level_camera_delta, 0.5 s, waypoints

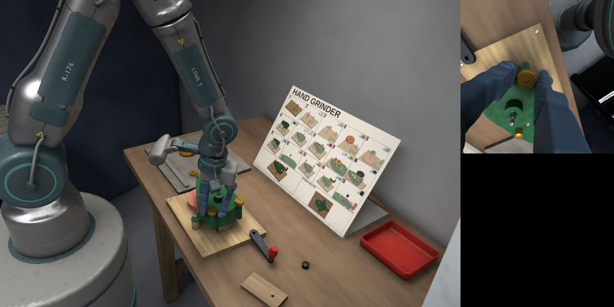R -56 648 758, -13 99 2, -98 -13 17, 30. Base. Camera 759, 0 54 84, 100 -1 0

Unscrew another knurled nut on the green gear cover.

R512499512502640500500 B500500500
